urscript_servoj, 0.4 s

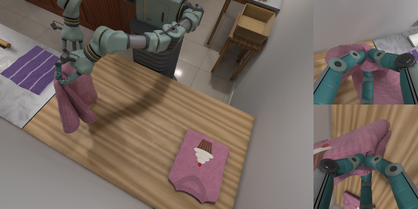R joints 118 34 -100 90 -117 97 45, 611 -190 362, 41 1 -91, -86 34 -39, 4, tips 0 -10 146, 2 4 147, -13 9 145. L joints 105 3 -78 40 -107 59 -53, 780 -63 461, 67 -53 -52, -6 -74 67, 5, tips 0 12 146, 3 -4 147, -15 -4 144. Torso joints 370. Base. Camera 963 391 1003, -43 -15 -89, -45 89 7
servoj([2.0614, 0.5977, -1.7521, 1.5626, -2.0338, 1.7013, 0.7887]) # right
rq_move(248) # right
set_thumb([0.000, -0.010, 0.146]) # right
set_index([0.002, 0.004, 0.147]) # right
set_middle([-0.013, 0.009, 0.145]) # right
servoj([1.8320, 0.0463, -1.3597, 0.7003, -1.8666, 1.0351, -0.9191]) # left
rq_move(246) # left
set_thumb([0.000, 0.012, 0.146]) # left
set_index([0.003, -0.004, 0.147]) # left
set_middle([-0.015, -0.004, 0.144]) # left
set_torso([0.370])
set_base([0.000, 0.000, 0.0000])

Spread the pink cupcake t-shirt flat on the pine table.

servoj([2.0217, 0.6035, -1.7369, 1.6577, -2.0635, 1.6751, 0.9004]) # right
rq_move(214) # right
set_thumb([0.000, 0.013, 0.131]) # right
set_index([-0.027, -0.015, 0.120]) # right
set_middle([0.013, -0.008, 0.126]) # right
servoj([1.8035, 0.1581, -1.3976, 0.9184, -1.9266, 1.0264, -0.7821]) # left
rq_move(219) # left
set_thumb([0.000, -0.009, 0.133]) # left
set_index([-0.027, 0.015, 0.120]) # left
set_middle([0.012, 0.007, 0.127]) # left
set_base([0.000, 0.000, 0.0001])
